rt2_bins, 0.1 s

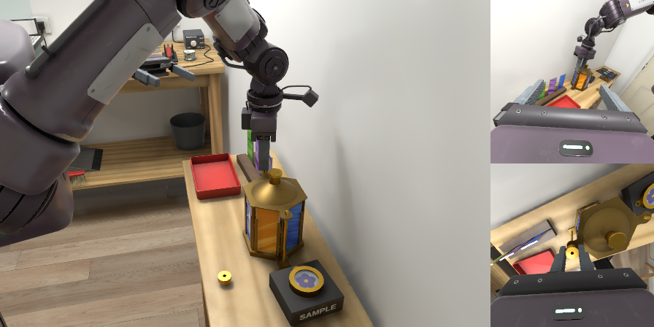R 510 -23 1016, 0 -1 -100, -52 -85 0, 23. L 428 298 1106, 41 -90 -14, -89 -43 17, 110. Base. Camera 148 -655 1449, 38 76 -52, 89 -45 -1

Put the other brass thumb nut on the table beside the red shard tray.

0 125 131 130 128 128 131 254 128 128 128 128 128 128 0 128 128 128
